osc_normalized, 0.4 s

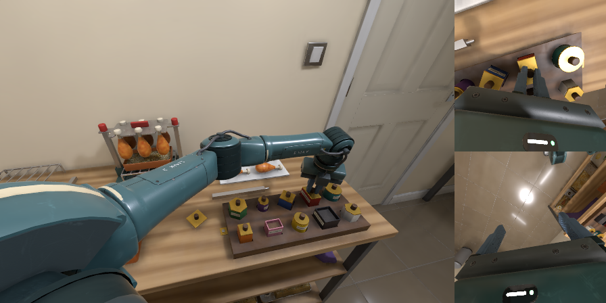R 330 -399 330, 0 0 -100, 0 100 0, 110. L 616 53 78, 16 5 -99, 29 -96 0, 14. Base. Head 34 34. Camera 103 50 523, 68 46 -57, 56 -83 0

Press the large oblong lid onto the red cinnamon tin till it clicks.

[0.000, 0.000, 0.000, 0.000, 0.000, 0.000, -1.00, 0.000, 0.001, 0.007, 0.000, 0.000, 0.000, 0.99, 0.000, 0.000, 0.000, 0.000, 0.000]
